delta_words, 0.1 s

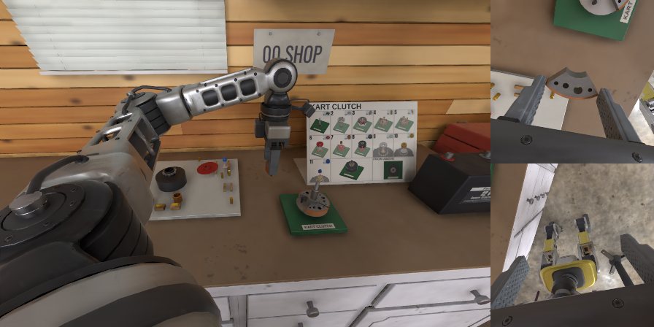R 285 11 15, 0 100 0, 64 0 -77, 110. L 66 262 411, -1 100 0, 5 0 -100, 62. Base. Head 50 33. Camera 444, 0 54 84, 100 0 0

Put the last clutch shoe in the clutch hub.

R right 0 L right 53 down 1 near 9 tipright 1 close 10 B500500500
